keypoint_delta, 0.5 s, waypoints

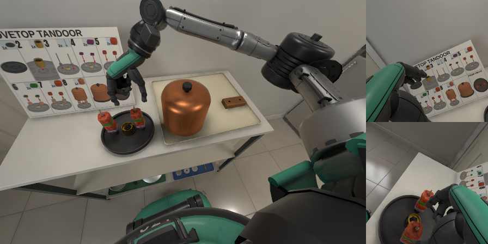R -145 275 273, 5 97 -22, -98 0 -22, 43, tips 15 8 125, 17 88 127, 5 44 88, -10 40 66, -22 39 59. L -367 80 131, 12 91 40, 32 35 -88, 96, tips 15 12 123, 21 -106 124, 4 -106 125, -13 -107 122, -28 -104 102. Base. Camera 445, 5 81 58, 100 -6 0

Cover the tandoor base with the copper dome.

R500500500551500512449500488t500480498i506517498m502562537r500500500l500500500 B500500500
